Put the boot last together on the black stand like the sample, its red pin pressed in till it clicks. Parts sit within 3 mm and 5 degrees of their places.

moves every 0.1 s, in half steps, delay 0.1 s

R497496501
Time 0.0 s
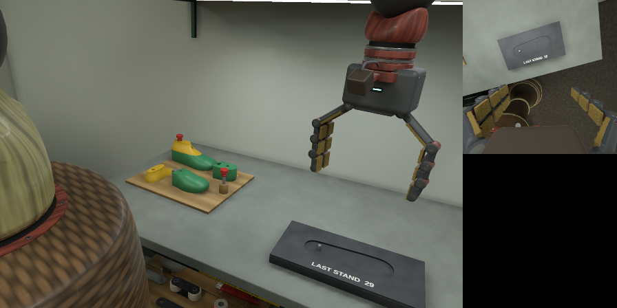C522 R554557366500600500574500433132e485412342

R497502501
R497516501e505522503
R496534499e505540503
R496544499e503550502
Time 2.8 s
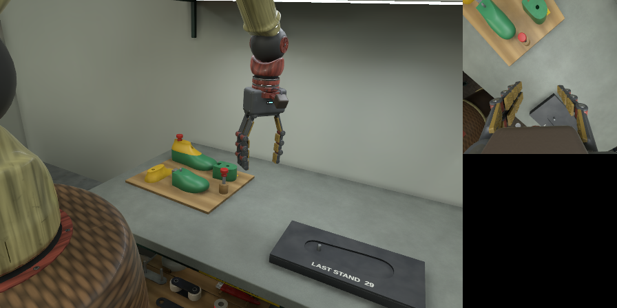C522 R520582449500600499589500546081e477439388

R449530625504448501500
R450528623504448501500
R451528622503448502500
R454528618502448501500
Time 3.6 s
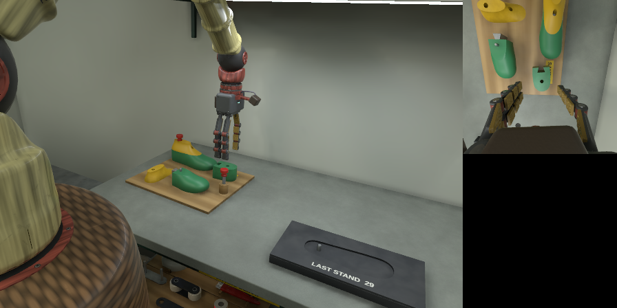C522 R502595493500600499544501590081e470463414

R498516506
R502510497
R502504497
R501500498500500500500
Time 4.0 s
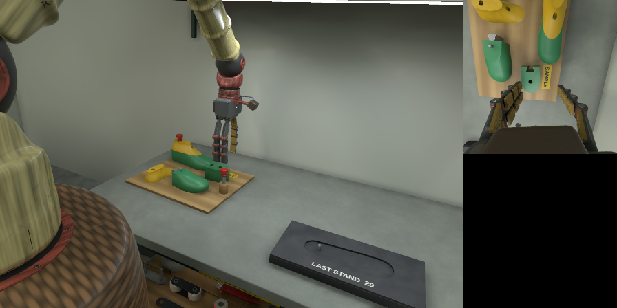C522 R502598494500600500543500590081e470466415

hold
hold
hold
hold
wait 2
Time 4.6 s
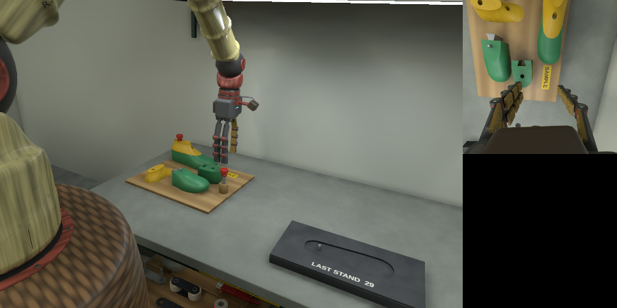C522 R502598494500600500543500590081e470466415

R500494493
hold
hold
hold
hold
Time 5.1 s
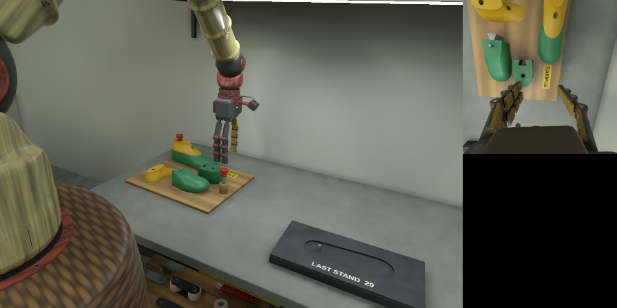C522 R502598494500600500543500590081e470465415

R498496496500504500518
R496494495500510500500
R493494493500528500500
R488496489500548500500
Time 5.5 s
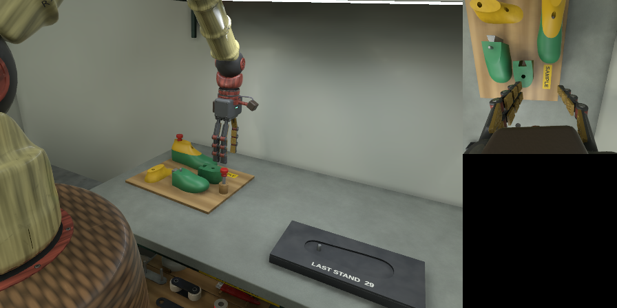C522 R501598494500600500550500586087e470465415

R480496487500570500500
R476494486501586498500
R476494486501594498500
R475496483500596500500
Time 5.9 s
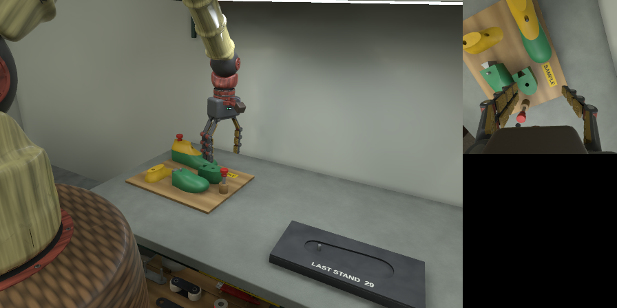C522 R497598491501600500589499547099e467462414

R475496483500598500500
R475498483500596500500
R478500485500590500500
R480504487500578500500
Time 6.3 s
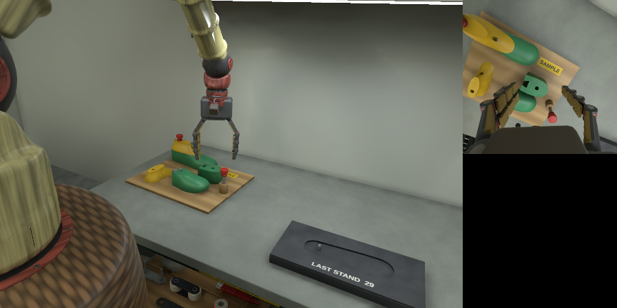C522 R492598489500600500598500482099e465460413

R485524487500558500500
R490540490500536500500
R496554492500518500500
R499554497502506501465
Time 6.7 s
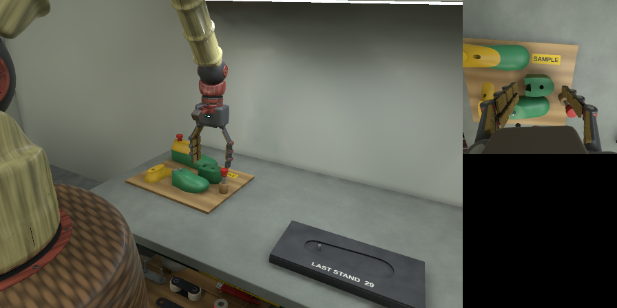C522 R489606487500600499588499453099e464464415

R501538498
R501520496
R499502497
hold
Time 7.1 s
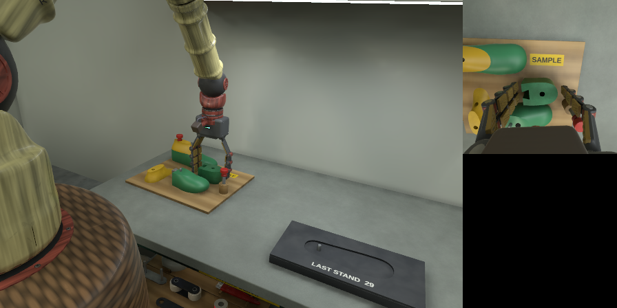C522 R490612487500600500588500453090e465468416

hold
hold
hold
hold
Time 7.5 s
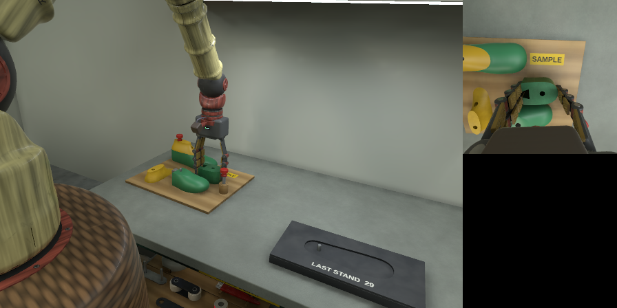C522 R490612487500600500588500453071e465468417

R499490497
R499478497500500500493
R501450498
R503424495500504500500
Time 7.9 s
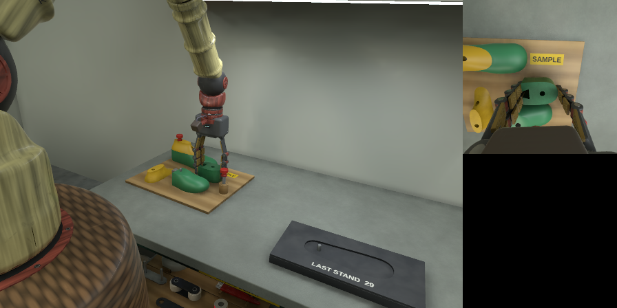C522 R489609487500600500588500453071e465465415

R510402485500514500500
R521398469500528500500
R539412446500550500500
R552434427500572500500
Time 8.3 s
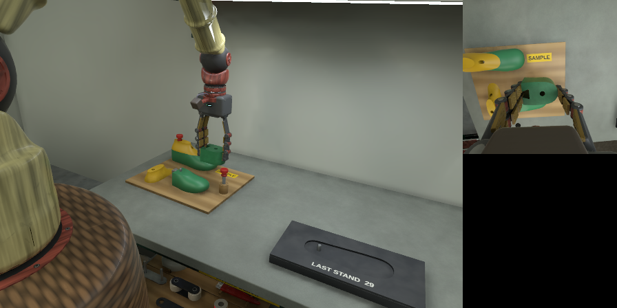C522 R494590482500600501578500437071e465451407

R565464411497590501500
R569482405497598501500
R571496398497602501500
R571496398498602499500
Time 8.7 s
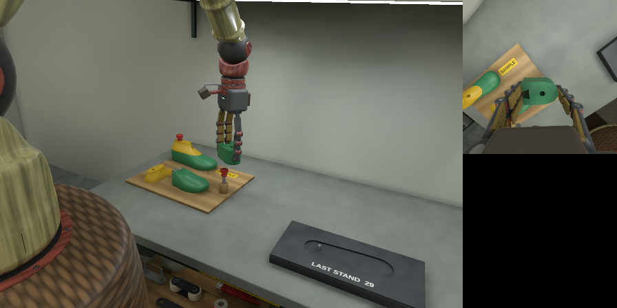C522 R507586464500600500523500403071e471444396

R573494400499600497500
R570496400499600497500
R572496401499600497500
R571498398498602499500
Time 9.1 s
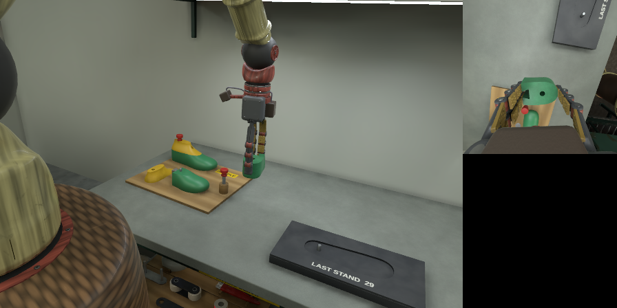C522 R522586444500600500454500411071e479440386

R573496400498602499500
R572498401498602499500
R573502402498600499500
R572514401498600499500
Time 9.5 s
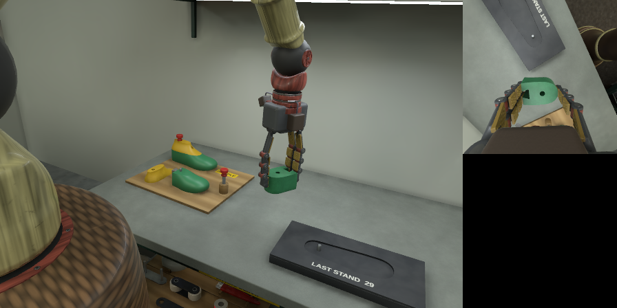C522 R537586424500600500407500463071e486438376

R572536401498600499500
R568558403499596497500
R560568415499584497500
R548564433499568497500
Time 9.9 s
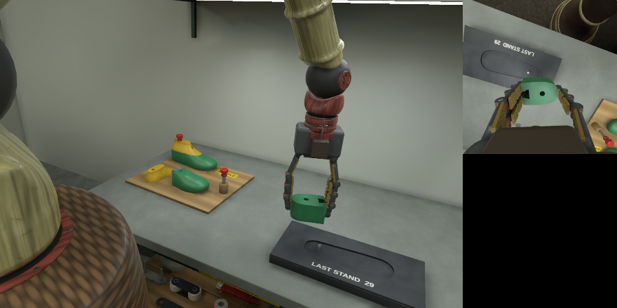C522 R549594407499600500402499522071e495442370

R531544458498544499500
R515524478498524499500
R503506492
hold
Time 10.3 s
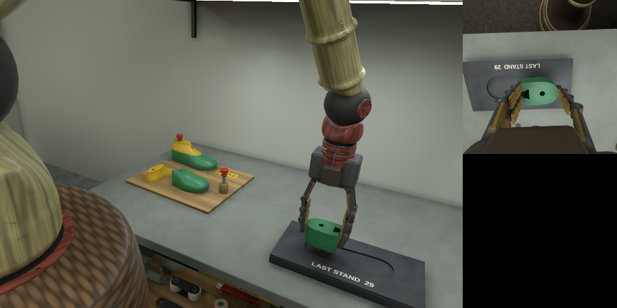C522 R555603400499600499413499549071e503449368

hold
hold
hold
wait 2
R496496502
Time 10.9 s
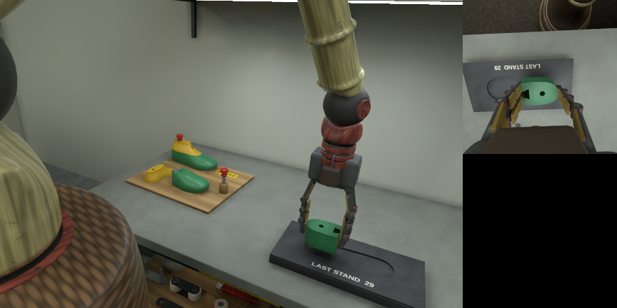C522 R555603400499600499413500548071e503449368

hold
hold
hold
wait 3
R500496500
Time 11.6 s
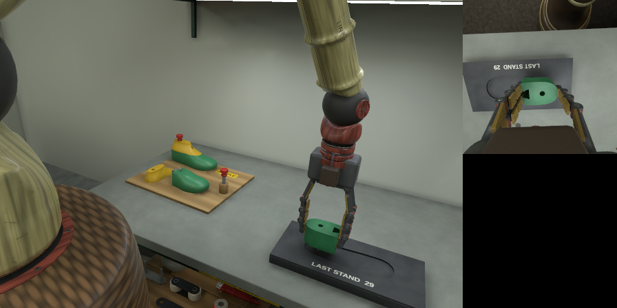C522 R555603400499600499413500548071e503449368

R503498502501502498500
R507500504
R506502506
R504502505
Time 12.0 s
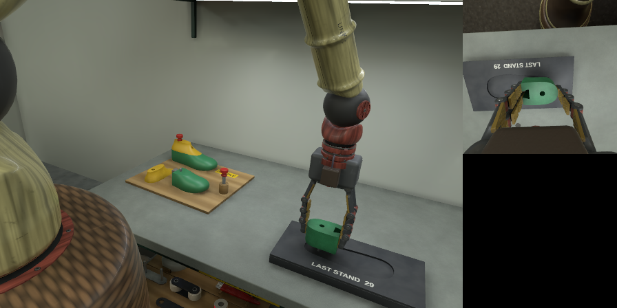C522 R556604401500600500413500549071e503450368

R502502501
R498502499
R498504499
R498506499
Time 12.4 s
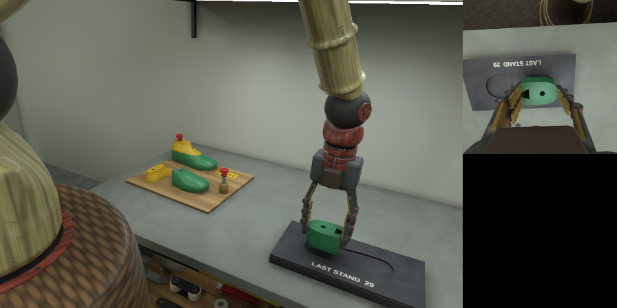C522 R557605401500600500413500549071e504451369

R498508499
R498508499
R497508501
R498506499
